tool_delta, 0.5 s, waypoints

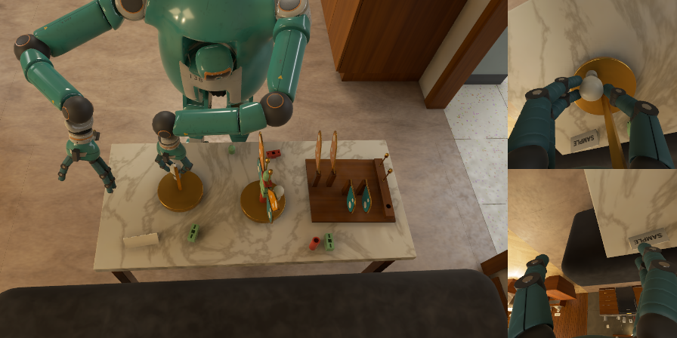R -426 1041 544, -10 91 -41, 98 3 -18, 126, tips 0 -75 146, 12 74 147, -12 74 147. L -186 1111 639, 0 100 0, 94 0 -33, 29, tips 0 23 146, 12 -23 146, -12 -23 146. Base. Camera 1193, 5 86 50, 100 -6 0

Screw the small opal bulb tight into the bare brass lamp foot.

R500500500 L500500500500500389504t500502500i500498500m500498500 B500500500
